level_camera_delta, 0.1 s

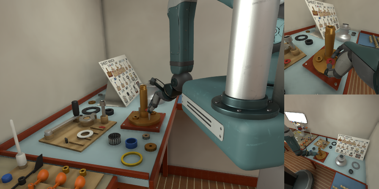R 14 326 797, -58 81 5, 10 1 99, 14, tips 17 26 107, 17 66 108, 6 44 65. Base. Camera 408, -1 30 95, 100 4 0

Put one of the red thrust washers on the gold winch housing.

R503512515501501501486t500502499i501496498m500500500 B500500500
